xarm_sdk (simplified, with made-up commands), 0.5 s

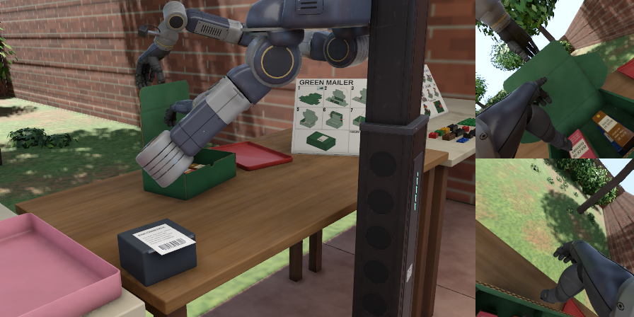R 642 -6 1077, 0 0 -100, 100 -9 0, 75, tips 15 2 124, 21 92 125, 4 92 125, -12 92 122, -27 94 108. L 489 25 956, 48 -13 -87, -84 23 -50, 96, tips 15 12 123, 23 -140 101, 4 -87 125, -13 -87 122, -27 -89 109. Base. Camera -388 1049 1255, 54 -80 -28, -83 -55 -3
right.set_servo_cartesian([642.3, -5.9, 1076.6, -179.8, 0.1, 84.9])
right.set_gripper_position(668)
right.move_thumb(14.8, 1.5, 124.0)
right.move_index(20.8, 91.8, 125.2)
right.move_middle(3.8, 92.2, 125.3)
right.move_ring(-12.3, 92.2, 122.0)
right.move_little(-27.4, 93.6, 107.6)
left.set_servo_cartesian([489.1, 25.1, 955.7, -150.3, 0.2, -105.3])
left.set_gripper_position(850)
left.move_thumb(15.5, 12.5, 122.8)
left.move_index(23.0, -140.2, 101.1)
left.move_middle(4.3, -87.3, 125.3)
left.move_ring(-12.7, -87.5, 121.7)
left.move_little(-27.4, -89.3, 108.9)
base.move(0.0, 0.0, 0.0)

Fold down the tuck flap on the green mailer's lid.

right.set_servo_cartesian([585.7, -5.9, 1074.0, -182.3, 0.2, 84.9])
right.set_gripper_position(665)
right.move_thumb(14.9, 1.5, 124.0)
right.move_index(20.9, 91.8, 125.2)
right.move_middle(3.8, 92.1, 126.0)
right.move_ring(-12.3, 92.4, 122.0)
right.move_little(-27.3, 93.7, 107.8)
left.set_servo_cartesian([489.8, 25.9, 948.4, -150.3, 0.2, -105.3])
left.move_thumb(15.4, 11.9, 123.2)
left.move_index(23.5, -139.8, 100.7)
left.move_middle(4.5, -87.4, 125.3)
left.move_ring(-12.7, -87.8, 121.8)
left.move_little(-28.1, -89.1, 109.2)
